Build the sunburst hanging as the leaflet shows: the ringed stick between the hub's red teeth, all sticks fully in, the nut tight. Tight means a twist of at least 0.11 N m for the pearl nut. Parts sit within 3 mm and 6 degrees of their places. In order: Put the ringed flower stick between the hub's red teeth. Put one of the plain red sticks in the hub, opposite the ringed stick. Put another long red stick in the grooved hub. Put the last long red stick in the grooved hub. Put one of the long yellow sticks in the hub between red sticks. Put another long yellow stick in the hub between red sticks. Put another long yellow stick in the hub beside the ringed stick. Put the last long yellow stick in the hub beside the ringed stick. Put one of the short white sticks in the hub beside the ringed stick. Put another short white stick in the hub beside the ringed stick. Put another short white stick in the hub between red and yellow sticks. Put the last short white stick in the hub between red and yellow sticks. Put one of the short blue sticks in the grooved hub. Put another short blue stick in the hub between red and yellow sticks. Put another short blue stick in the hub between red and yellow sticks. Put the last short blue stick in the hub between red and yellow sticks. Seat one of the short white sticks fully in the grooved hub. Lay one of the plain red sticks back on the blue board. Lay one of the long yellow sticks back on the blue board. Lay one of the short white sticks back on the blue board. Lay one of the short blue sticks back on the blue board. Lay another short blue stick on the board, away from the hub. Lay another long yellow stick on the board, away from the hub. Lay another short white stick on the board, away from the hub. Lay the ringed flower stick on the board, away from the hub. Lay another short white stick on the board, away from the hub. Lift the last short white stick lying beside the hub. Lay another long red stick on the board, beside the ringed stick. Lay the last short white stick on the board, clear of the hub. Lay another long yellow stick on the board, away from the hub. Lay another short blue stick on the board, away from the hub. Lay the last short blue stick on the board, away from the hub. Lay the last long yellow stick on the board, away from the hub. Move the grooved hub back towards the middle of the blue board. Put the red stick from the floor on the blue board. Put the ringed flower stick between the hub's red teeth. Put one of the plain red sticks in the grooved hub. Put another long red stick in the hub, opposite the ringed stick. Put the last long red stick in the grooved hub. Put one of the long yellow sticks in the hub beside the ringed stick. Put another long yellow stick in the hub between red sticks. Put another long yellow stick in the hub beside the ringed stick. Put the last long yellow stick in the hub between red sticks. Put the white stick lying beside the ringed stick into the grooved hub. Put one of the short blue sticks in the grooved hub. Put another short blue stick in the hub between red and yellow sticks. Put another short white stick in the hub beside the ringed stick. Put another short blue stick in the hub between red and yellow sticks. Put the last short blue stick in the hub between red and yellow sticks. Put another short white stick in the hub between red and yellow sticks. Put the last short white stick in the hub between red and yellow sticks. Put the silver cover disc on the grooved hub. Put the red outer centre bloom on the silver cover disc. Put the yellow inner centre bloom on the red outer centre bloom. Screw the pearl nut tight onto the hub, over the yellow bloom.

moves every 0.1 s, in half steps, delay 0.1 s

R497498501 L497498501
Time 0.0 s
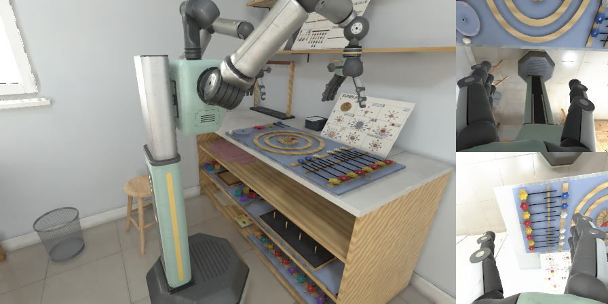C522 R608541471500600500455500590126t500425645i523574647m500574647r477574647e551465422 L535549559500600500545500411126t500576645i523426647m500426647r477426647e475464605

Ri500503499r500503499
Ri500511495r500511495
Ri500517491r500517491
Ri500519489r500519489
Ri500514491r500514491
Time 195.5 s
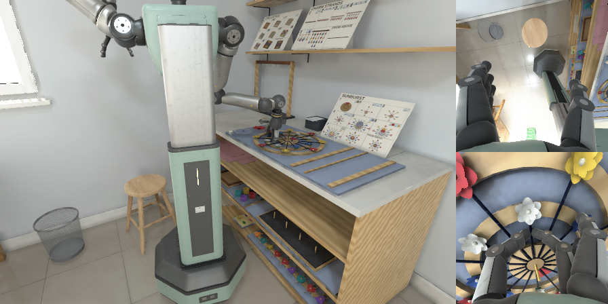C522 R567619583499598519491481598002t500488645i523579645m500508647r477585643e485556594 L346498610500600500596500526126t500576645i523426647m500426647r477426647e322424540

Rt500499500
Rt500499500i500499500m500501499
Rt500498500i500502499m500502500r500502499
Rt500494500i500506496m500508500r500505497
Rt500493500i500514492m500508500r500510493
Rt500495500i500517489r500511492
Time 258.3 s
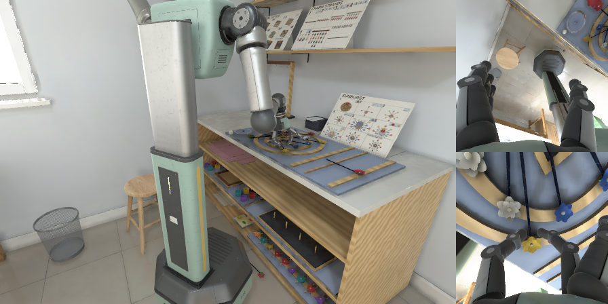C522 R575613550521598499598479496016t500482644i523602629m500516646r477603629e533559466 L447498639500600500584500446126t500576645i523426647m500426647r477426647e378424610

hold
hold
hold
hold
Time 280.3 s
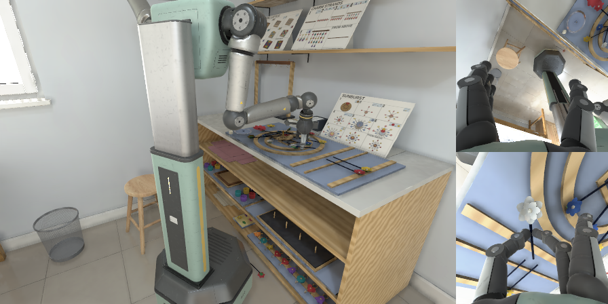C522 R596608522507599515545483587000t500489645i523583644m500507647r477579645e507563489 L446498639500600500584500446126t500576645i523426647m500426647r477426647e379424610

R533514429497574499500
R528522441498562501500
R522526455498548501500
R514524470498532501500
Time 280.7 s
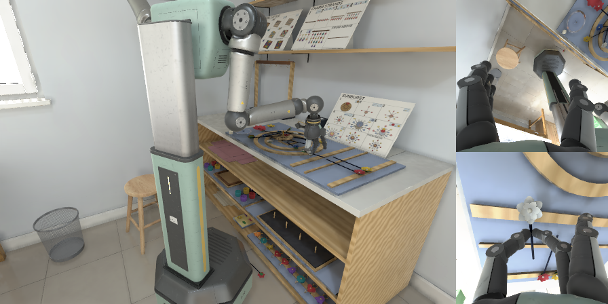C522 R602611510512599510579484559000t500489645i523583644m500507647r477579645e510563488 L447498639500600500584500446126t500576645i523426647m500426647r477426647e379424610

R507518483497516499500
R502510490499506498500
R500502496500502500500
R499498498500500500500
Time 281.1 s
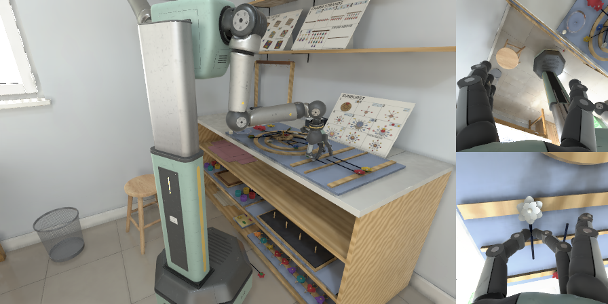C522 R603615507514599508585484550000t500489645i523583644m500507647r477579645e510564489 L447498639500600500584500446126t500576645i523426647m500426647r477426647e379424610

hold
hold
hold
hold
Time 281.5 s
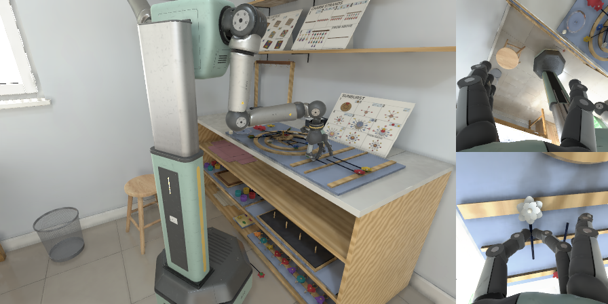C522 R603615507514599508585484550000t500489645i523583644m500507647r477579645e510564489 L447498639500600500584500446126t500576645i523426647m500426647r477426647e379424610

hold
hold
hold
hold
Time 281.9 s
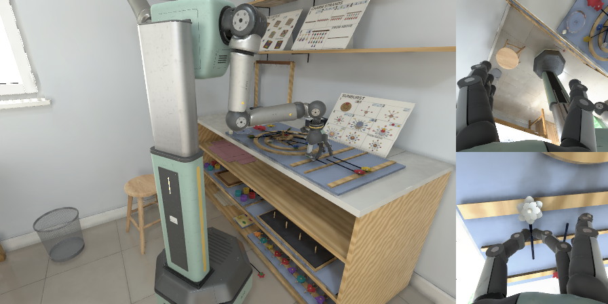C522 R603615507514599508585484550000t500489645i523583644m500507647r477579645e510564489 L447498639500600500584500446126t500576645i523426647m500426647r477426647e379424610

hold
hold
hold
hold
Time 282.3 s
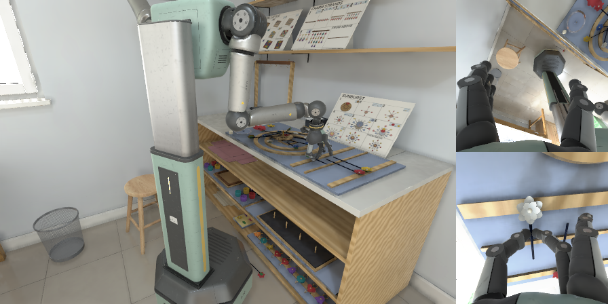C522 R603615507514599508585484550000t500489645i523583644m500507647r477579645e510564489 L447498639500600500584500446126t500576645i523426647m500426647r477426647e379424610

hold
hold
hold
hold
